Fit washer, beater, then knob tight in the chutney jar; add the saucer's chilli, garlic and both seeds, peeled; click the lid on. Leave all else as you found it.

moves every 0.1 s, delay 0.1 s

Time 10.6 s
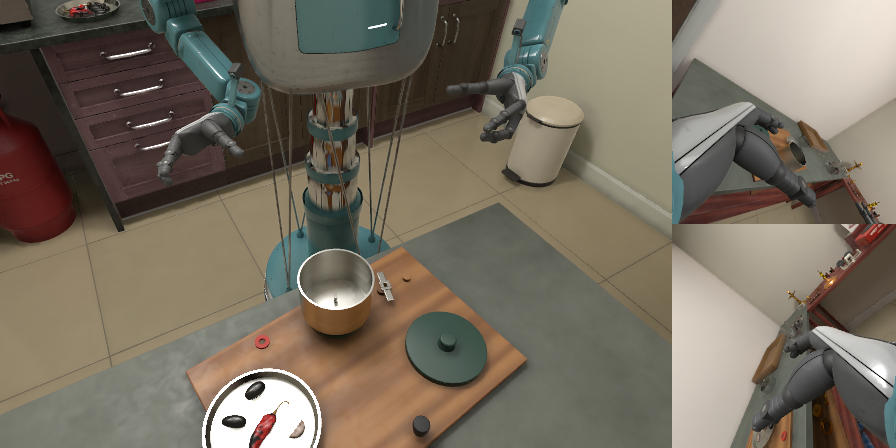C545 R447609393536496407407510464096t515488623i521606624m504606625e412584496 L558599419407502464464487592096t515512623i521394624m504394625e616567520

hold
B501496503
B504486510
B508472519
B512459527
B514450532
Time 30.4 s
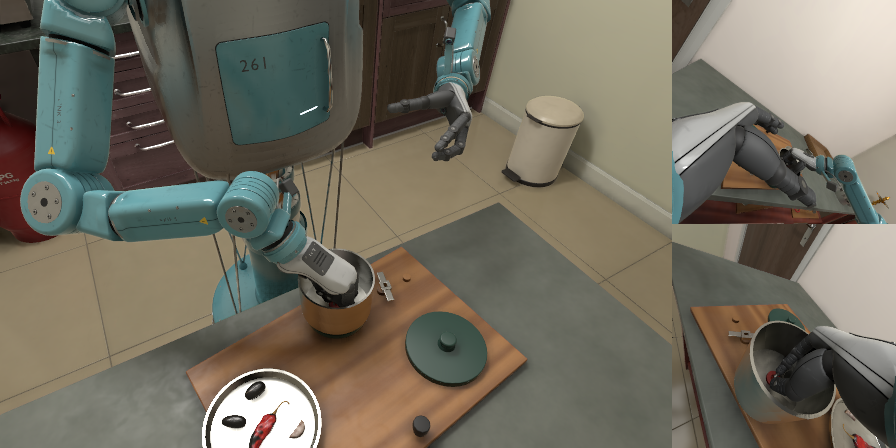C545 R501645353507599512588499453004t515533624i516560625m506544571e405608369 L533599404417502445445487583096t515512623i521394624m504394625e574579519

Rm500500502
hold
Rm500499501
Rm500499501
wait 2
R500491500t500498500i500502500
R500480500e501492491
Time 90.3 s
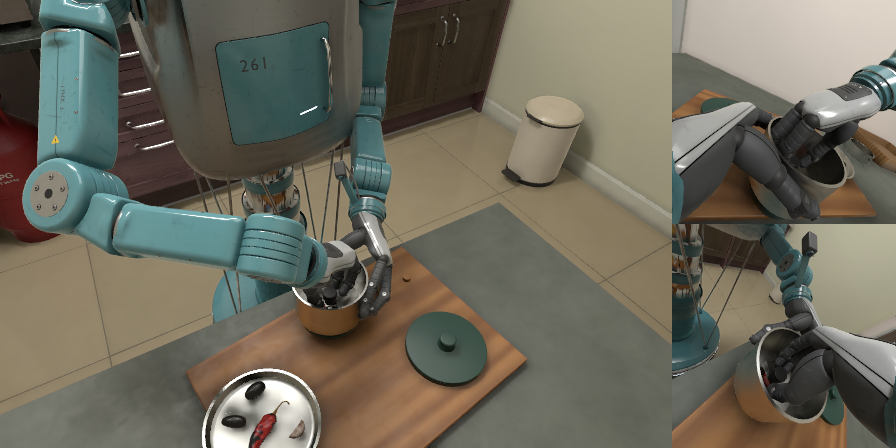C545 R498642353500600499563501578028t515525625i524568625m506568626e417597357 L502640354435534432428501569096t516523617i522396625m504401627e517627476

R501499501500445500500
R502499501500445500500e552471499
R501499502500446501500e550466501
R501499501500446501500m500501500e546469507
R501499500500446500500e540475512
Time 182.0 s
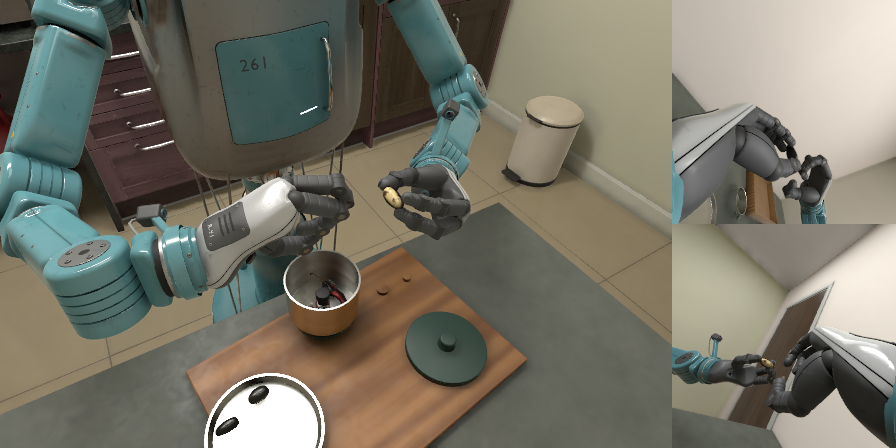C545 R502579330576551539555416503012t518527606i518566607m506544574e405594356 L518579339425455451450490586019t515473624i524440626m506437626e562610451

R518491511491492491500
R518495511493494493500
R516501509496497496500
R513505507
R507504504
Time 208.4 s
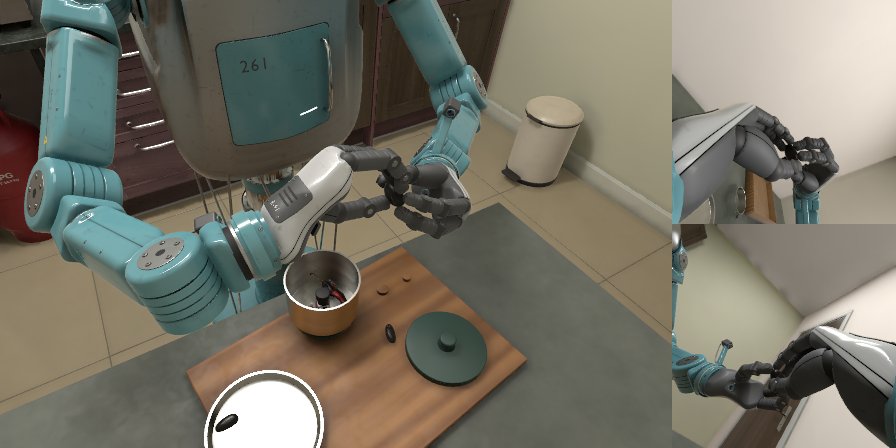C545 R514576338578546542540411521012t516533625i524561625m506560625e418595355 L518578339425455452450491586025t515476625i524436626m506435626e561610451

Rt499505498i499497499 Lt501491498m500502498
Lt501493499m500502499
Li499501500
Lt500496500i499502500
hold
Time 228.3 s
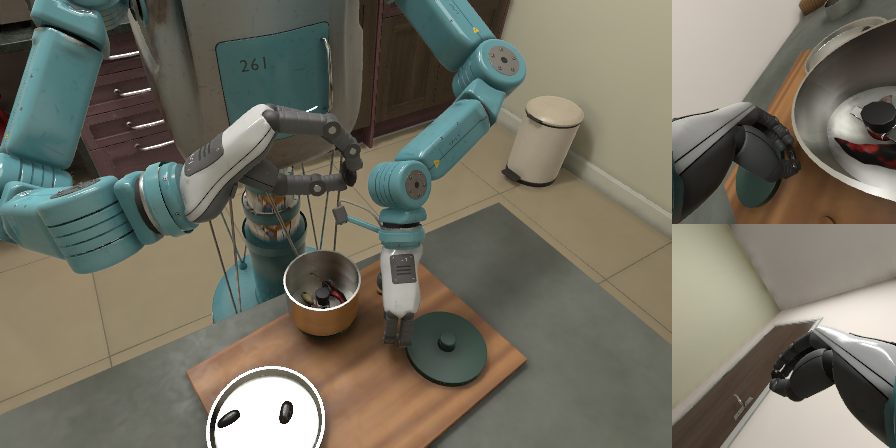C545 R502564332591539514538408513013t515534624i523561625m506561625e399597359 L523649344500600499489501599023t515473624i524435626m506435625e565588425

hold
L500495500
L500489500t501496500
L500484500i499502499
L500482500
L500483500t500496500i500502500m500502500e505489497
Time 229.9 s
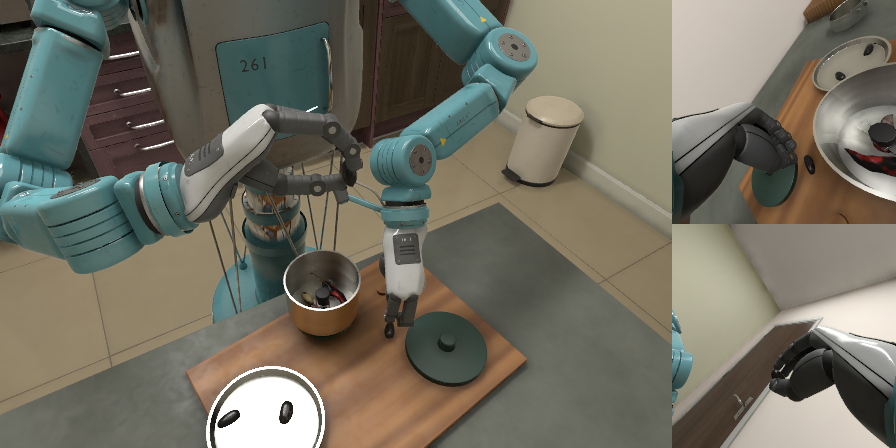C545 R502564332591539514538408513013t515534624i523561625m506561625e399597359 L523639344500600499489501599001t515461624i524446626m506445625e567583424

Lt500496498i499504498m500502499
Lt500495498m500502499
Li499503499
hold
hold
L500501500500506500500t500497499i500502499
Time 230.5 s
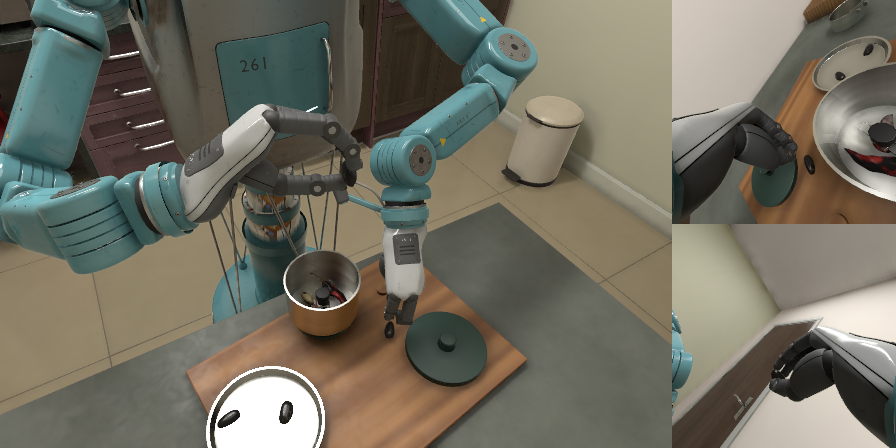C545 R502564332591539514538408513013t515534624i523561625m506561625e399597359 L523639344500600499489501599000t515458624i524449626m507448625e567583424

L500501500499513500500t500502500i500496500m500496500
L501501500499516499500t500509501i500492500m500490501
L500501500499517499500t500512501i501488501m500488501
L500502500499518499500i500489500
L500502501499519499500t500506500
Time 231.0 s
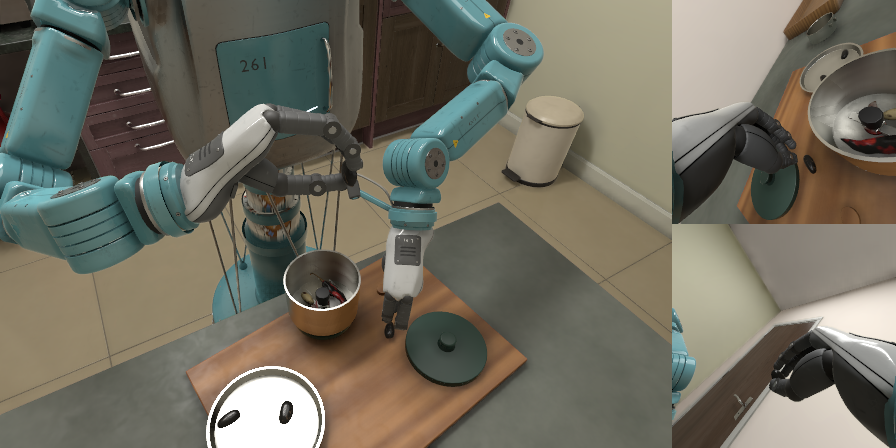C545 R502564332591539514538408513013t515534624i523561625m506561625e399597359 L523639344501600498511502599008t515465625i524442626m507440625e570581426

L500502502499519499500
L500501501499518499500i500499500
L500501501499518499500e503489497
L501501501499518499500
L501502501499518499500
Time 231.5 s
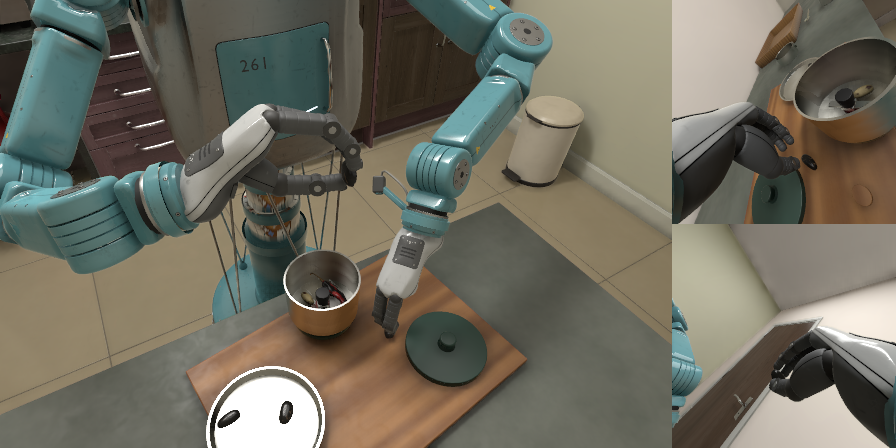C545 R502564332591539514538408513013t515534624i523561625m506561625e399597359 L523640344502600495544503590019t515470625i524436625m507436626e572577426

L501502501499518499500
L500501500499519499500
L500501500499519499500
L500502501499518498500
L500502501499518498500
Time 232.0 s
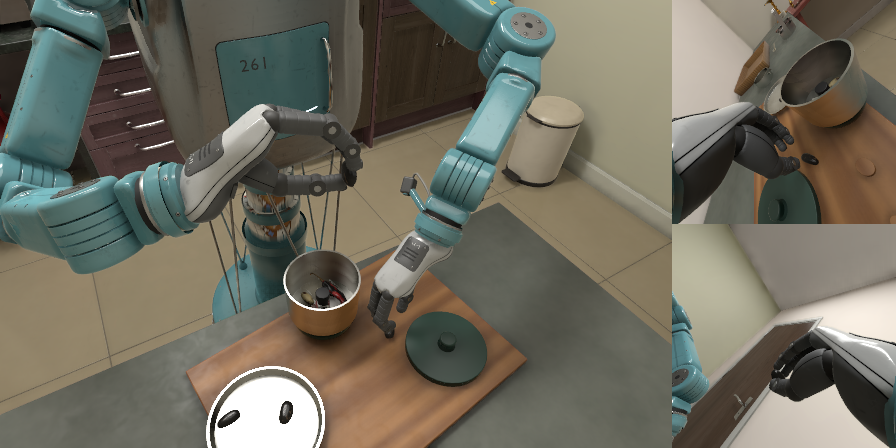C545 R502564332591539514538408513013t515534624i523561625m506561625e399597359 L523641344502600493572504569020t515471625i524436625m507436626e572575425

L500501501499519499500
L500502501499519499500
L500502501498519499500
L500501501498519499500
L500501500499518498500
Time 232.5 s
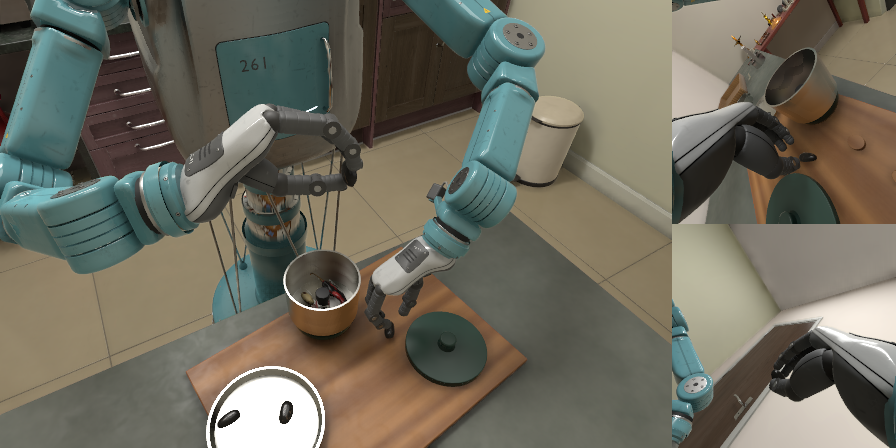C545 R502564332591539514538408513013t515534624i523561625m506561625e399597359 L523642345501599489591503541020t515471625i524436625m507436626e568578422

L500502500499518498500
L501502500499518499500
L501502501499518499500
L500501501499517499500
L500501501499515499500
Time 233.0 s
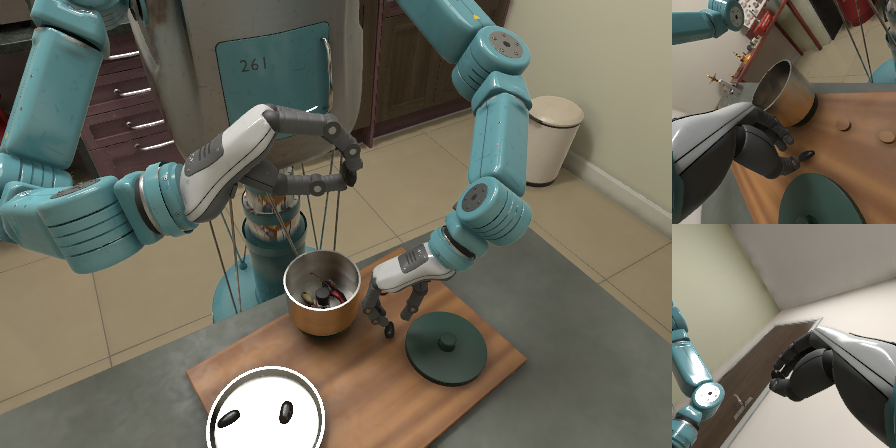C545 R502564332591539514538408513013t515534624i523561625m506561625e399596359 L523643345499599487600502508020t515471625i524436625m507436626e560579417

L500500500499509499500
hold
hold
hold
L499507500
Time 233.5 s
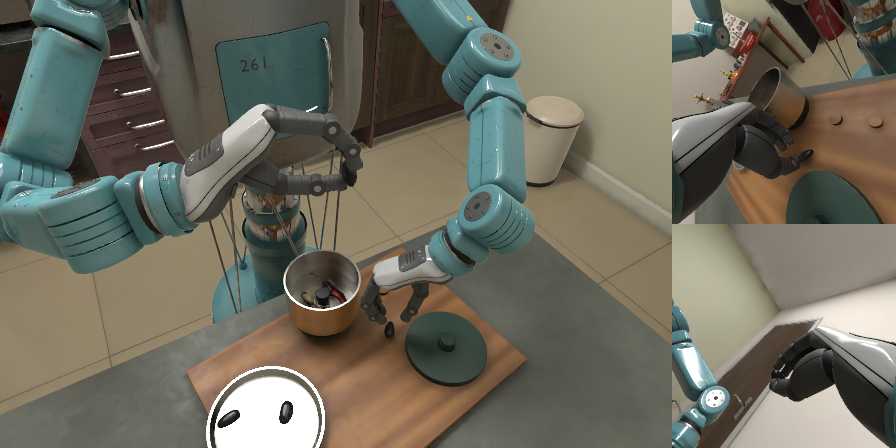C545 R502564332591539514538408513013t515534624i523561625m506561625e399597359 L523643345499599486600500493020t515471625i524436625m507436626e557579414

L498513500500501500500
L497517500e490503495
L498517500500501500500e489503495
L500513500e491505497
L500510501
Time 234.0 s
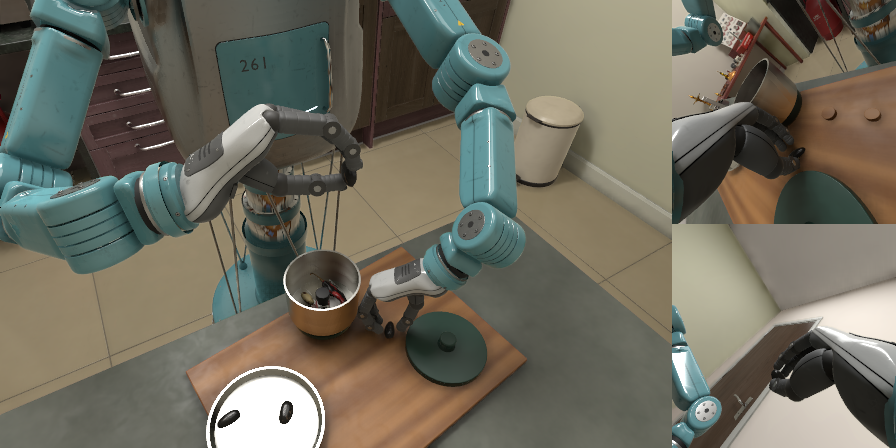C545 R502564332591539514538408513013t515534624i523561625m506561625e399596359 L522650345498599486600501492020t515471625i524436625m507436626e553581413

hold
L500502500
Lt500496500i500503500m500504500
Lt500494500i500505500m500506500
Lt500494500i500505500m500506500
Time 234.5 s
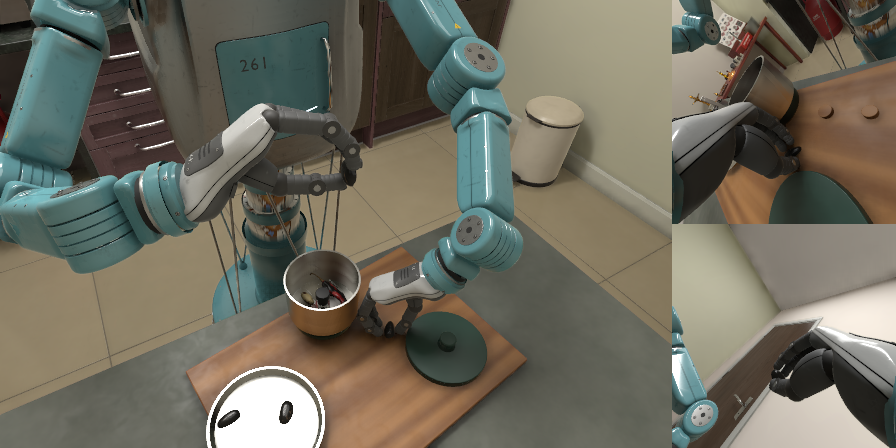C545 R502564332591539514538408513013t515534624i523561625m506561625e399596359 L522652345498599486600501492017t515469625i524437626m507438626e551582413

Lt500494500i500506500m500506500
Lt500499499i500506499m500501499
L501502500t500500499i500506500
Lt500495499i499502500m500504499
Lt501490498i499502499m499506499
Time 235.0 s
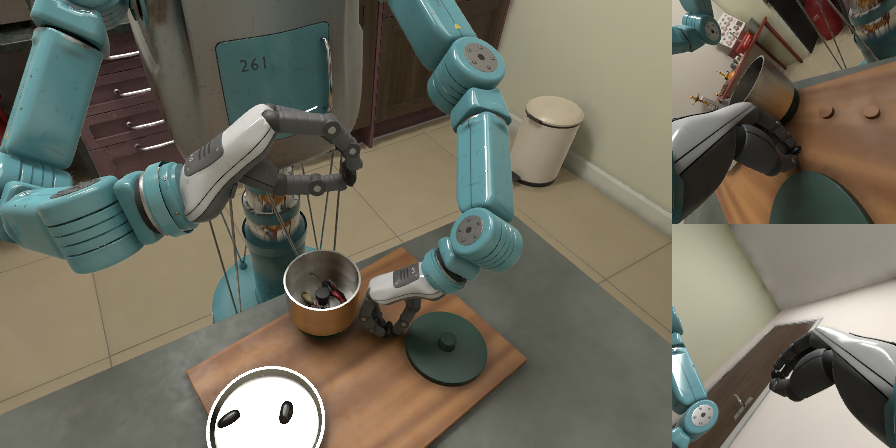C545 R502564332591539514538408513013t515534624i523561625m506561625e399597359 L522652345498599486600501492010t515467625i525443626m507441626e551582413

hold
Lt501492498
hold
hold
hold
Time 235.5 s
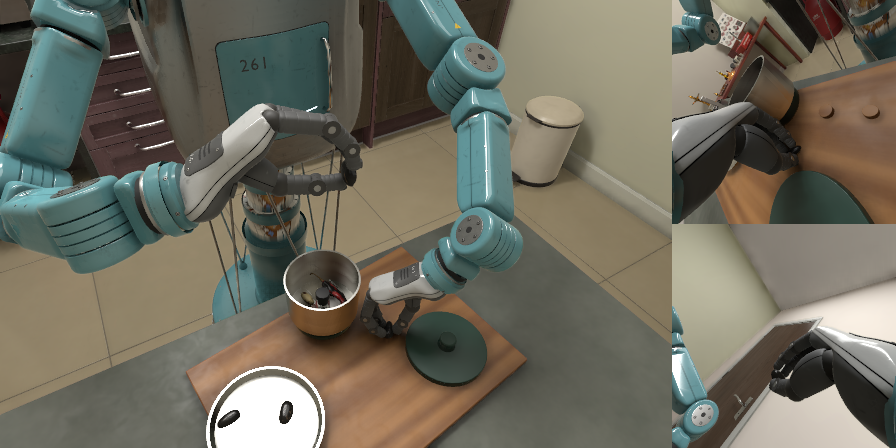C545 R502564332591539514538408513013t515534624i523561625m506561625e399597359 L522652345498599486600501492008t515465625i524442625m506442626e551582413

L501501500
L501500500
L500497500
L500495500
L500492500
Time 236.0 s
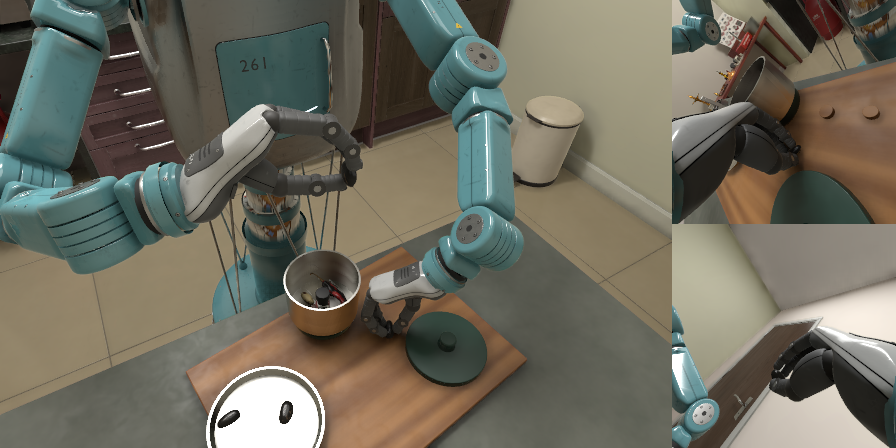C545 R502564332591539514538408513013t515534624i523561625m506561625e399597359 L522651345498599486600500492007t516465625i524442625m506443626e552582413

L500491500
hold
L500498500t499493498i499503499m500503498
hold
hold
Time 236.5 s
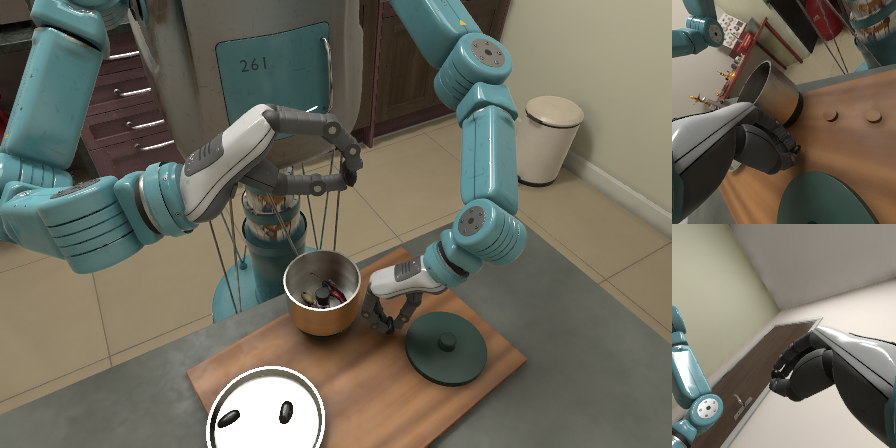C545 R502564332591539514538408513013t515534624i523561625m506561625e399597359 L522648345498599486600500492007t515465625i524442625m506443626e553580413

hold
hold
hold
hold
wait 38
L502495504
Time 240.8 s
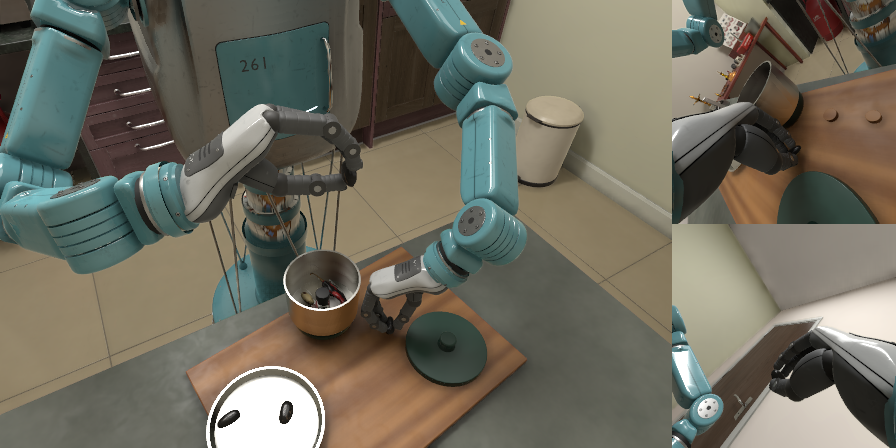C545 R502564332591539514538408513013t515534624i523561625m506561625e399597359 L522648345498599486600500492007t515465625i523442625m506442626e554580413

L505491509501499500500
L507491516502496502500
L508495523503493504500
L508498530505491506500
L508500533506489507500e531504532
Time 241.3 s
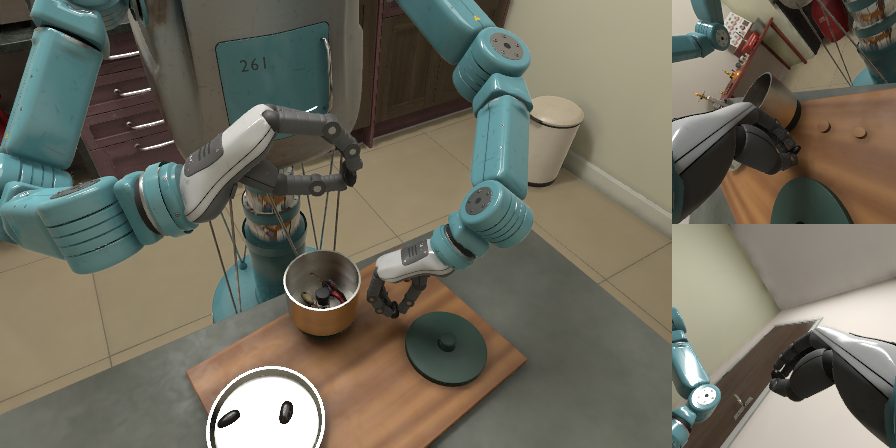C545 R502564332591539514538408513013t515534624i523561625m506561625e399597359 L525645352497599488600503498007t515465625i523442625m506442626e564581420

L509501534506488507500e530503534
L509501535506489508500e526504536
L509501535506489508500
L508501532505489507500
L506506523504492505500
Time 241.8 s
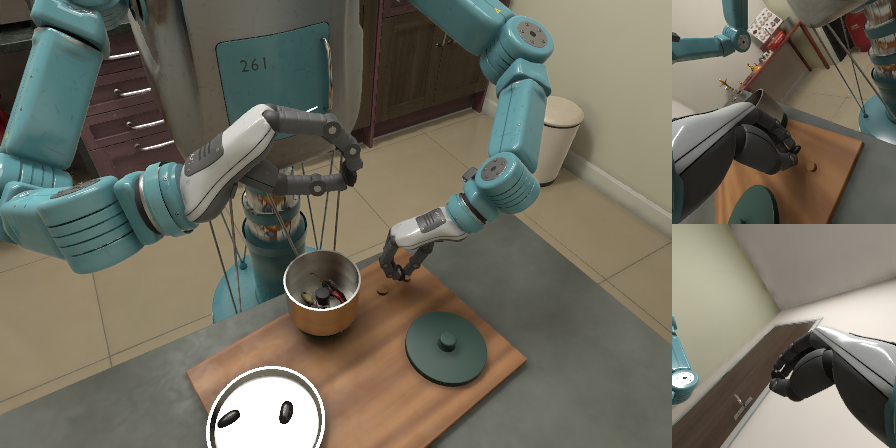C545 R502564332591539514538408513013t515534624i523561625m506561625e399596359 L529645371485599497597515520007t515465625i523442625m506442626e579583439

L504511513503496503500
L502512506
L500510502
L500506500500500500500
hold
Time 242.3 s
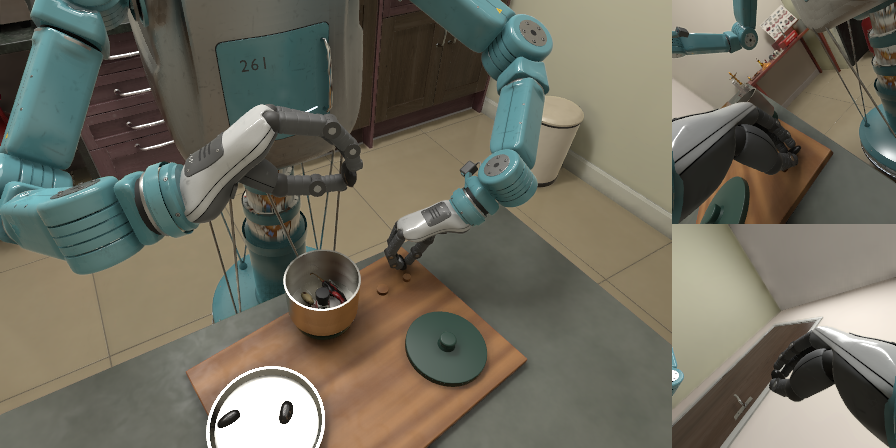C545 R502564332591539514538408513013t515534624i523561625m506561625e399597359 L531650378480598500594519528007t515465625i523442625m506442626e581585446

hold
hold
L501500498
L501500497
L501500497
L501500497
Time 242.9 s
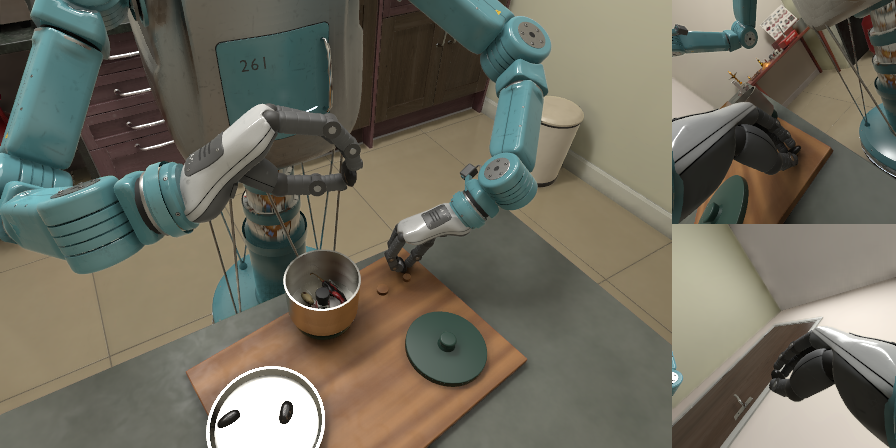C545 R502564332591539514538408513013t515534624i523561625m506561625e399597359 L531650377480598500594519528007t515465625i523442625m506442626e581586446

L501500497
hold
hold
L501500499
hold
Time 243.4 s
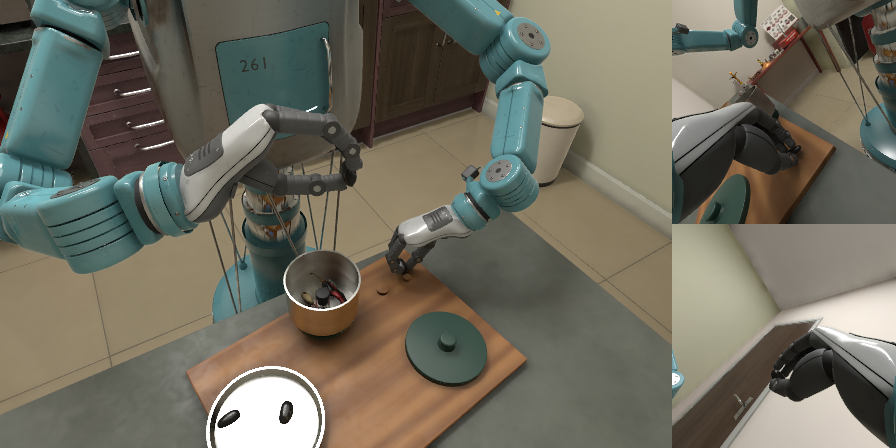C545 R502564332591539514538408513013t515534624i523561625m506561625e399597359 L531650376480598500594519528007t515465625i523442625m506442626e580586445

hold
hold
hold
L500501499
L500501498
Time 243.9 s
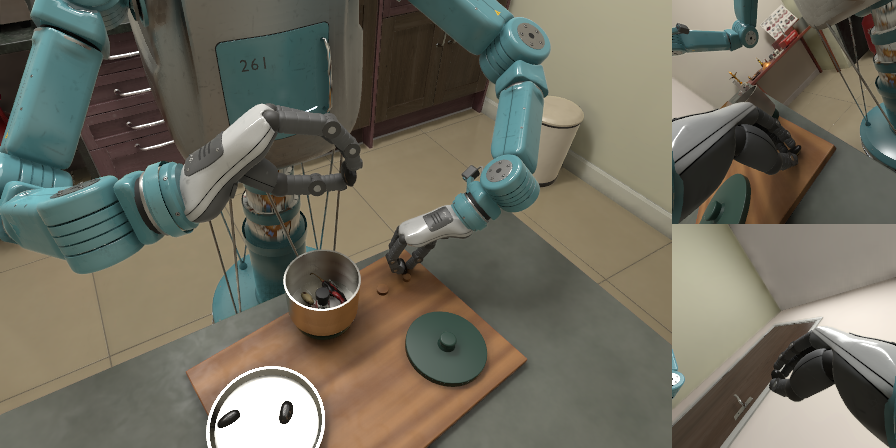C545 R502564332591539514538408513013t515534624i523561625m506561625e399597359 L531650376480598500594519528007t515464625i523442625m506442626e580586445

L501501498
hold
hold
hold
L501500499
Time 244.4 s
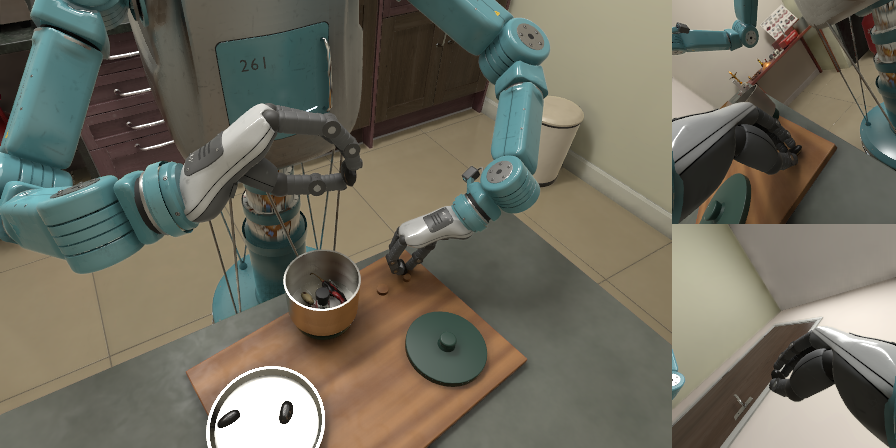C545 R502564332591539514538408513013t515534624i523561625m506561625e399597359 L531650376480598500594519528007t515464625i523442625m506442626e580586445

L501499499
hold
L500499500t499494498i500503499m500504499
L500498501
L500498502
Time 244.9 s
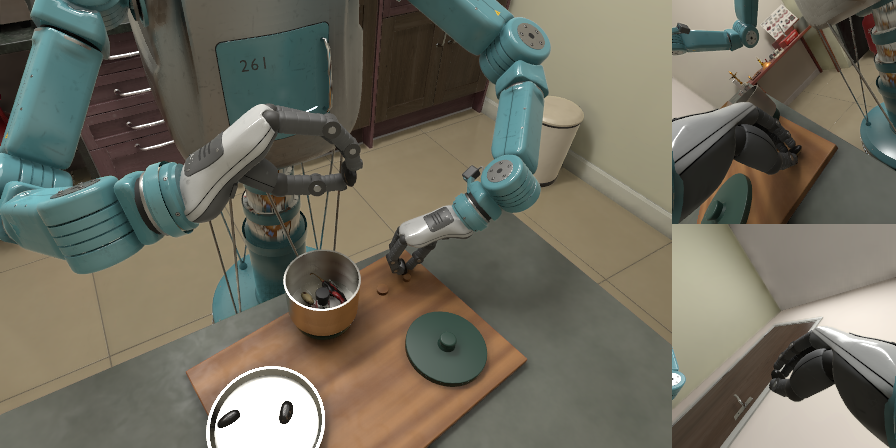C545 R502564332591539514538408513013t515534624i523561625m506561625e399597359 L532650376480598500594519528006t514464624i524443625m506442626e580586445

L499499503
L499499503
L499499502
hold
hold
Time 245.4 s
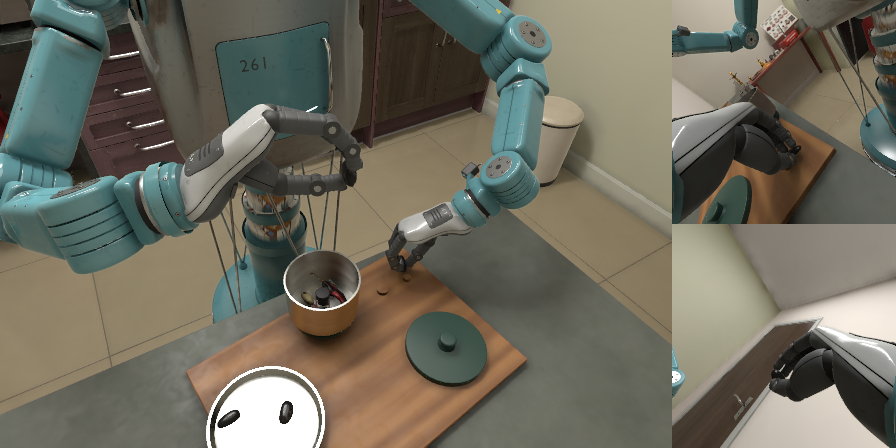C545 R502564332591539514538408513013t515534624i523561625m506561625e399597359 L531649377480598500594519528006t514463624i524443625m506442627e581586446

L501501501495496502500t502495499
L501502501491491504500
L501502502488489505500
L501501502487489505500e506506528
L502501501489491504500
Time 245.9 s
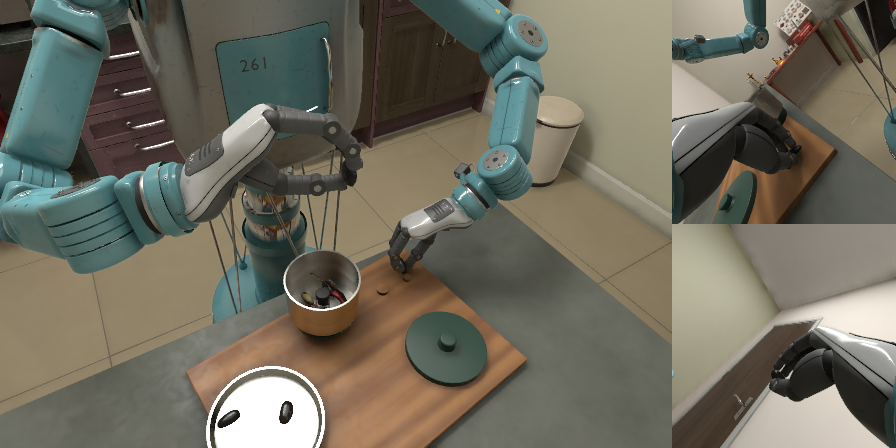C545 R502564332591539514538408513013t515534624i523561625m506561625e399597359 L531650377476596484589529536006t515464625i524443625m506442627e583588454

L502502501492493503500
L500502501495495502500
L500502500
L500503499
L500503499
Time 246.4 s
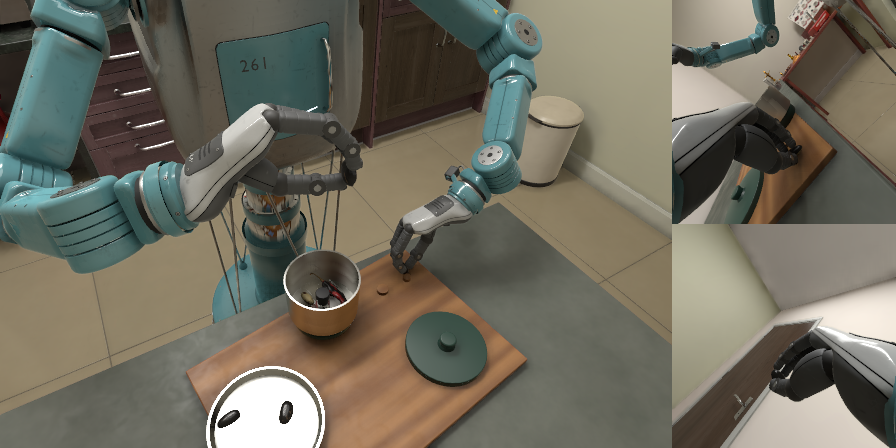C545 R502564332591539514538408513013t515534624i523561625m506561625e399597359 L532650377474592471584536541006t515464625i524443625m506442627e584590462

hold
hold
hold
L500498500
L500495500
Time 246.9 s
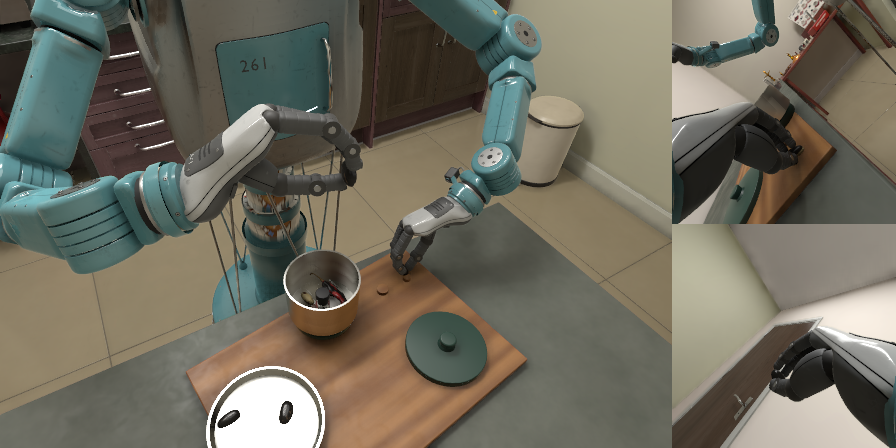C545 R502564332591539514538408513013t515534624i523561625m506561625e399597359 L532651376474592471584536541006t515464625i524443625m506442627e583591462

L500490499
L501486498
L501483497
L501484496
L501490497
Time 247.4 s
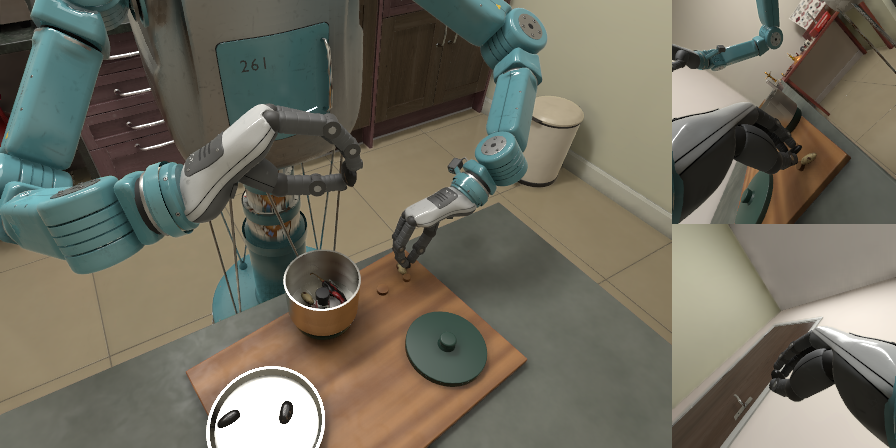C545 R502564332591539514538408513013t515534624i523561625m506561625e399597359 L532644375474592471584536541006t515464625i524443625m506442627e585588462

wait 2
L500500500
R499501500
R497506497501502503500
R493513494502505507500 Lt500495498m500504497
R489520491503508511500
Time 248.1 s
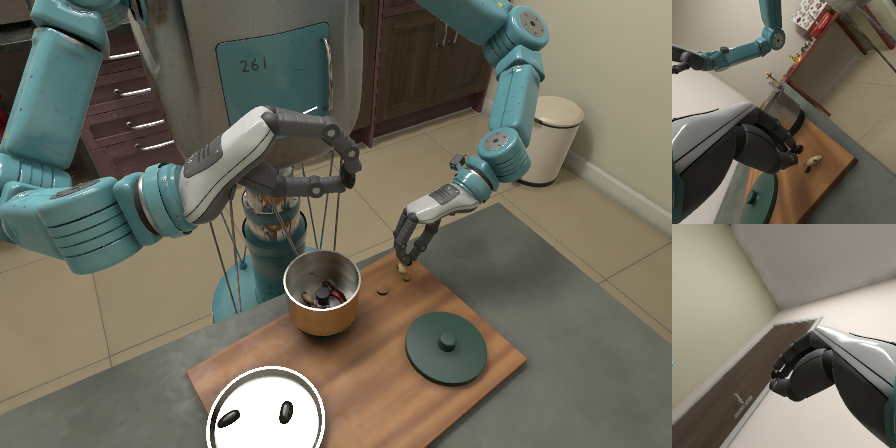C545 R501565331590541513539409512013t515534624i523561625m506561625e398596359 L532642375474592471584536541006t515464625i524443625m506442627e586587461

R487525489504510513500
R487527488505510514500
R487527488505510515500
R486528487504511515500
R486529487504511515500e478475497
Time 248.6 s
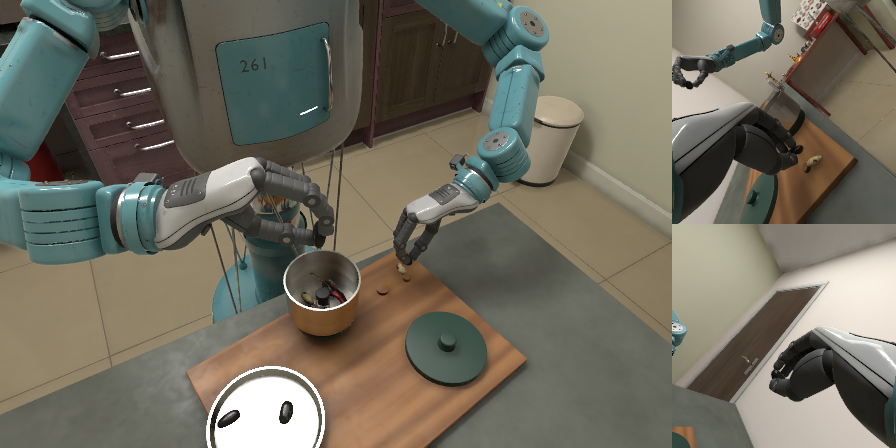C545 R494579325579561503561421497013t515534624i523561625m506561625e384590359 L532642375474592471584536541006t515464624i524443625m507442626e586587461

R487529487504510515500
R488529487504510515500
R489530487505511515500
R489531487505511515500
R490532487504510515500
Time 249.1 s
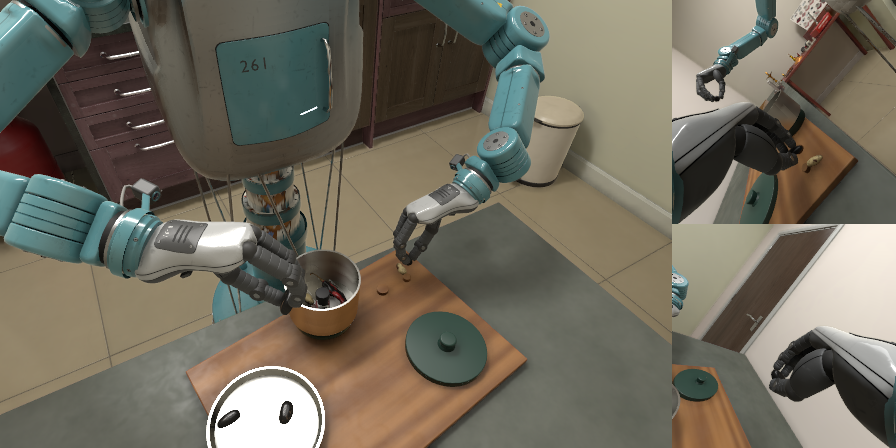C545 R487596318559581495578441477013t515534624i523561625m506561625e376578358 L532642375474592471584536541006t515464624i524443625m507442626e586587461

R491532487504510514500
R492532487504510514500
R493532487504510514500
R493533487504510514500
R494534488504510513500
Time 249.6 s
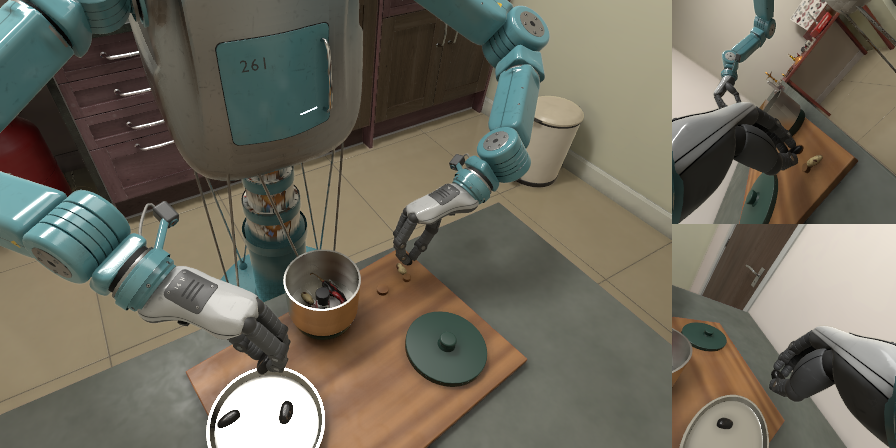C545 R481614311535594493584466458013t515533624i523561625m506561625e379578356 L532642375474592471584536541006t515464624i524443625m507442626e586587461

R494535487504510514500
R494537487504510514500 L499499499
R495537488504509513500 L498496493500498500500
R496537490503507511500 L495491485501495500500
R498535494501505507500 L491485475503491500500
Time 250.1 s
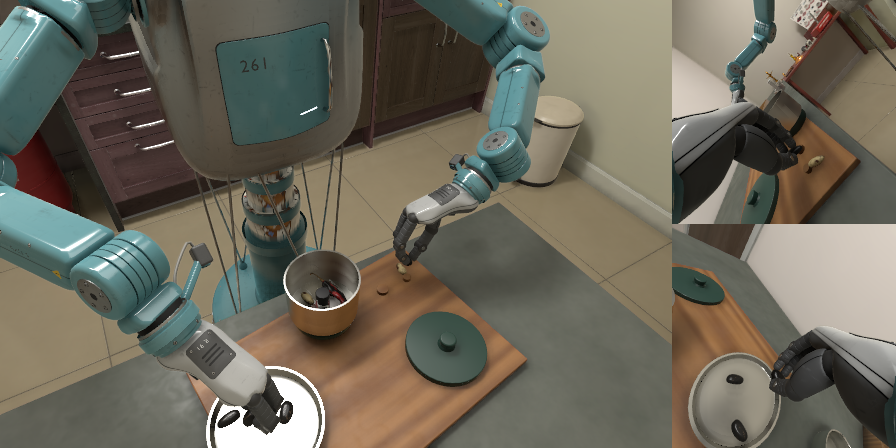C545 R477634304509600497580491441013t515534624i523561625m506561625e389583353 L532642374475592471583536542006t515464624i524443625m507442626e586587460

R499532498e509508502 L488480466504488500500e500483471
R499526500 L486477462504486500500e498478465
R499519499500500500500t500503500i500499500 L484477460504485500500e495476462
R500511500t500501500m500499500 L480480459504485500500
Rt500499500i500501500m500501500 L476484460504485500500
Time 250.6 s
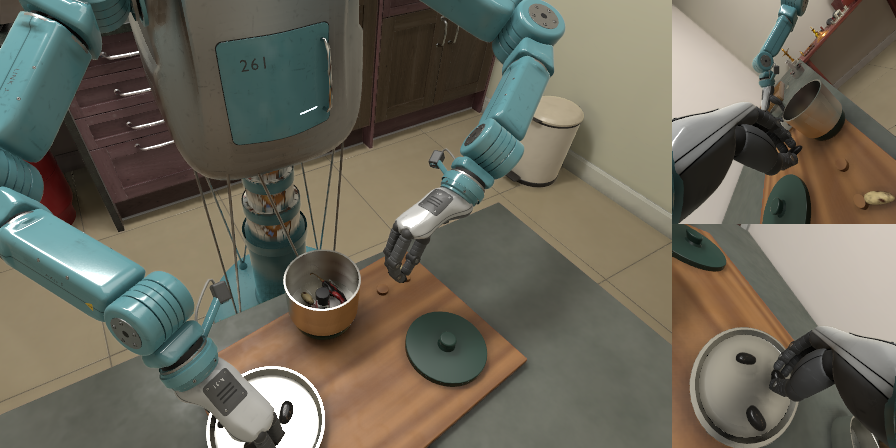C545 R475650302503600498578497437013t515533624i523561625m506561625e394588354 L526631356481594473572532561006t515464624i524443625m507442626e584578445

Ri500502500m500502500 L472489462504485500500
R500498500t500498500i500503500m500502500 L468494464505485500500
R500491500t500497500i500503500m500503500 L465497464504485501500
R499481500t500497500m500503500 L463500465504485501500
R494469500498501498500t500497500 L461505469504487500500
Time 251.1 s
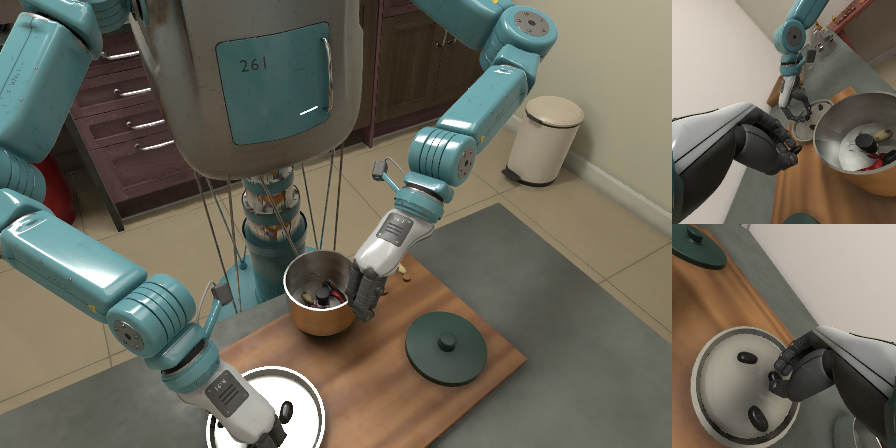C545 R476649302502600498578497437018t515531624i523564625m506563626e394587354 L510626335488596476553527581006t515464624i524443625m507442626e571575424

R487461501496503495500 L461510472503488500500
R478461501492505492500 L461516476502490500500
R471464502490507490500 L460522479502493500500
R469465502489507488500 L460526482502495500500
R468466502488507488500i500501500 L462528485501496500500
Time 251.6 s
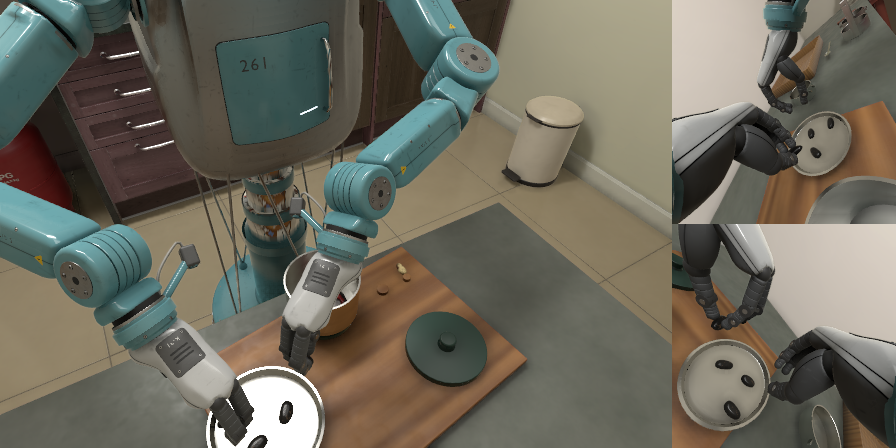C545 R467630302513598486572481433022t515528624i523565625m506566626e379581357 L489632321492598479536522591006t515464624i524443625m507442626e545582410

R468467502488507488500 L471530489501496500500
R470469502489507489500 L481531494
R477475501492506491500 L491526498
R485483501494504494500 L497519500t500496499m500503499
R492491500497502497500 L500511500t500499500i500501500m500501500
